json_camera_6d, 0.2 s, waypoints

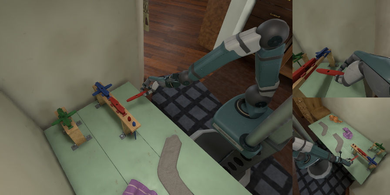R -14 -27 892, -68 71 18, -55 -66 51, 4, tips 15 33 124, 16 58 125, 7 44 63. Base. Camera 854, 0 -62 -78
{"arm": {"position": [-0.014, -0.027, 0.892], "rotation": [-0.481, -0.247, -0.841, -0.553, -0.659, 0.510], "gripper": 0.004, "thumb": [0.015, 0.033, 0.124], "index": [0.016, 0.058, 0.125], "middle": [0.007, 0.044, 0.063]}, "base": [0.000, 0.000, 0.000]}

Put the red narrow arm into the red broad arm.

{"arm": {"position": [-0.041, -0.017, 0.868], "rotation": [-0.465, -0.236, -0.853, -0.581, -0.646, 0.495], "gripper": 0.000, "thumb": [0.016, 0.045, 0.120], "index": [0.018, 0.046, 0.121], "middle": [0.007, 0.044, 0.063]}, "base": [0.000, 0.000, -0.001]}
